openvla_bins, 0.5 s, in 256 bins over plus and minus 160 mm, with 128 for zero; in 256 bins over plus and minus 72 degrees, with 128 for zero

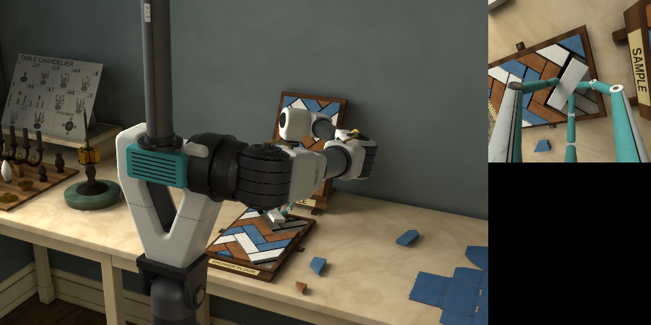R 98 149 1898, -17 93 32, 94 6 33, 34, tips 0 -30 199, 15 14 197, -15 14 197. Base. Camera 916, 0 -92 -38

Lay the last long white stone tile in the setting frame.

127 129 130 129 127 127 28 128 128 128 127 129 128 130 129 128 128 128 128
